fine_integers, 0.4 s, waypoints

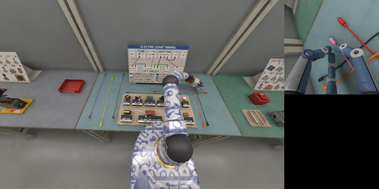R 623 -422 44, 8 -79 -61, -5 61 -79, 8, tips 0 -8 146, 12 7 147, -12 7 146. Base. Head 0 55. Camera 12 151 771, 57 0 -82, 0 -100 0
62275,-42179,4385,-1234,27731,-13655,781,0,-780,14650,1190,676,14659,-1241,698,14610,0,0,0,-2,9604

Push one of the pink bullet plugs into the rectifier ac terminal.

62314,-43821,3055,-859,27907,-13743,756,0,-798,14625,1184,673,14662,-1234,694,14614,-1,-15,0,-4,9603
